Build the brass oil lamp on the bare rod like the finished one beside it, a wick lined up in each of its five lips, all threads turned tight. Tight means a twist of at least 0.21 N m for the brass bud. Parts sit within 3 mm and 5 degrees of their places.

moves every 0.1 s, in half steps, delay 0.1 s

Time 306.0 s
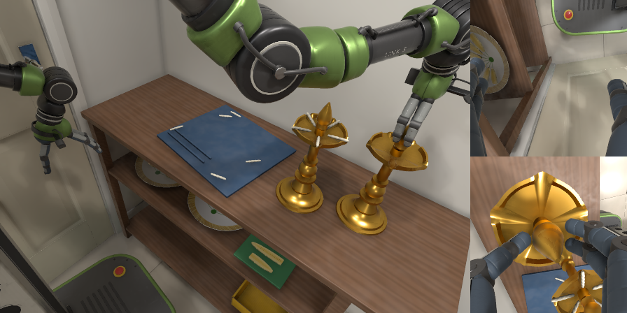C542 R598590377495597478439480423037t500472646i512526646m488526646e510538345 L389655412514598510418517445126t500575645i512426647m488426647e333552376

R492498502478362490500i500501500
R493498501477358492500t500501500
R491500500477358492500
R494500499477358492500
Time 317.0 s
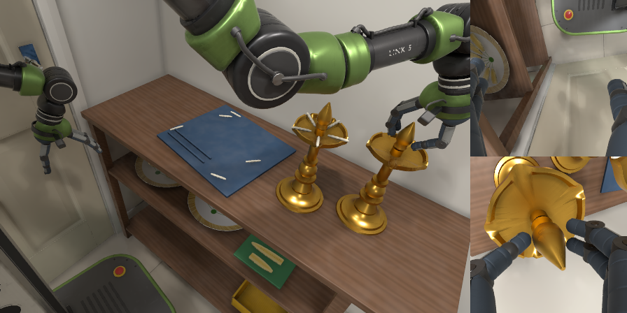C542 R598591377489595528424473560037t500472645i512527646m488526646e510538343 L389655412514598510418517445126t500575645i512426647m488426647e333552376

R500498504480382491500
R499498502486408492500
R499496502491442495500
hold
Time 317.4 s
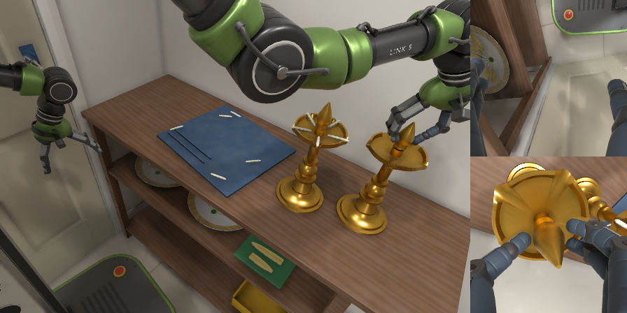C542 R598591377481598506402481498037t500472645i512527646m488526646e510537344 L389655412514598509418517445126t500575645i512426647m488426647e333552376

hold
hold
hold
R496498498t500503500i500497500m500496500
Rt500504500i500496500m500495500
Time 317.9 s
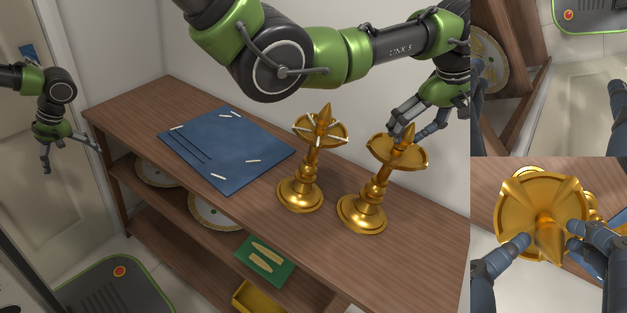C542 R599591377481598502403482486037t500472645i512527646m488526646e510537344 L389655412514598509418517445126t500575645i512426647m488426647e333552376

R497498496500502500500i500496500
Rt500504500i500496500m500495500
R498498499500504500500t500499500i500496500m500495500
R496498498501506498500i500496500m500499500
